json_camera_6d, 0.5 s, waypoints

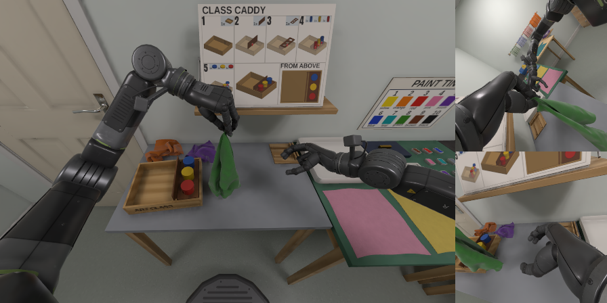R 198 39 520, -76 42 49, 8 -69 72, 55, tips 15 12 124, 24 82 125, 7 82 125, -10 41 66, -21 39 59. L 4 -58 420, 42 60 69, -85 -1 52, 0, tips 14 -39 126, 24 -49 125, 6 -48 126, -10 -43 56, -22 -42 51. Base. Head 0 42. Camera 612, 0 -72 -70
{"right": {"position": [0.198, 0.039, 0.520], "rotation": [-0.642, -0.587, -0.494, 0.083, -0.693, 0.716], "gripper": 0.055, "thumb": [0.015, 0.012, 0.124], "index": [0.024, 0.082, 0.125], "middle": [0.007, 0.082, 0.125], "ring": [-0.010, 0.041, 0.066], "little": [-0.021, 0.039, 0.059]}, "left": {"position": [0.004, -0.058, 0.420], "rotation": [-0.315, 0.804, -0.505, -0.852, -0.006, 0.523], "gripper": 0.000, "thumb": [0.014, -0.039, 0.126], "index": [0.024, -0.049, 0.125], "middle": [0.006, -0.048, 0.126], "ring": [-0.010, -0.043, 0.056], "little": [-0.022, -0.042, 0.051]}, "base": [0.000, 0.000, 0.000], "head": [-0.001, 0.732]}

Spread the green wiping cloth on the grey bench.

{"right": {"position": [0.197, 0.039, 0.519], "rotation": [-0.642, -0.586, -0.494, 0.082, -0.694, 0.716], "gripper": 0.055, "thumb": [0.015, 0.012, 0.124], "index": [0.023, 0.082, 0.125], "middle": [0.007, 0.082, 0.125], "ring": [-0.010, 0.041, 0.066], "little": [-0.021, 0.039, 0.059]}, "left": {"position": [0.003, -0.058, 0.420], "rotation": [-0.354, 0.803, -0.479, -0.841, -0.050, 0.538], "gripper": 0.000, "thumb": [0.016, -0.054, 0.121], "index": [0.023, -0.046, 0.123], "middle": [0.006, -0.042, 0.123], "ring": [-0.010, -0.043, 0.056], "little": [-0.022, -0.042, 0.051]}, "base": [0.000, 0.000, 0.000], "head": [0.000, 0.732]}
